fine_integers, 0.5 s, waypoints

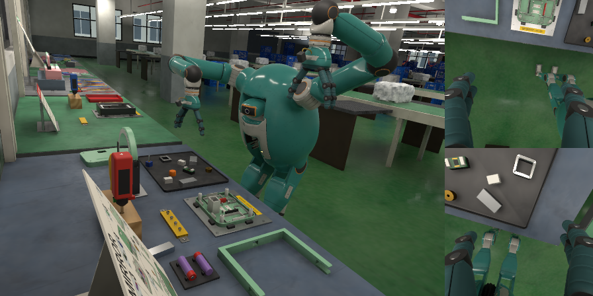R 440 -61 134, 1 0 -100, 28 -96 0, 126, tips 0 -75 146, 12 74 147, -12 74 147. L 350 477 363, 0 0 -100, 0 -100 0, 126, tips 0 75 145, 12 -74 147, -12 -74 147. Base. Camera 1091 1057 483, -57 -76 -31, -81 57 9
44043,-6055,13406,31092,4436,116,12610,0,-7492,14557,1151,7365,14673,-1152,7365,14673,35011,47718,36290,-31411,-16,-7,12610,0,7513,14545,1151,-7409,14653,-1151,-7408,14653,0,0,0

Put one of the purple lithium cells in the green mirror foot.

44040,-6063,13442,31085,4434,118,12610,0,-7487,14559,1151,7360,14675,-1152,7360,14675,34956,47741,36329,-31420,-17,-16,12610,0,7513,14545,1151,-7409,14653,-1151,-7409,14653,2094,6327,-460
